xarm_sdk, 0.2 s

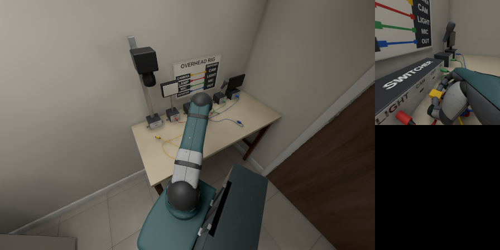R 318 -681 895, 61 -31 -73, -37 -92 8, 7, tips 19 31 106, 18 62 108, 7 45 62. Base. Head -59 47. Camera -19 104 1629, 36 -59 -73, -86 -52 0
arm.set_servo_cartesian([318.1, -681.4, 895.4, 174.1, -42.5, -18.1])
arm.set_gripper_position(63)
arm.move_thumb(18.5, 31.4, 106.2)
arm.move_index(18.2, 62.1, 108.0)
arm.move_middle(6.6, 44.9, 62.0)
base.move(0.0, 0.0, 0.0)
head.move(-58.8, 46.6)

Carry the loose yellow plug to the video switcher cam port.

arm.set_servo_cartesian([324.2, -685.5, 892.8, 172.6, -40.4, -15.2])
arm.set_gripper_position(0)
arm.move_thumb(18.5, 41.4, 102.2)
arm.move_index(19.7, 52.8, 103.1)
arm.move_middle(6.6, 44.8, 61.9)
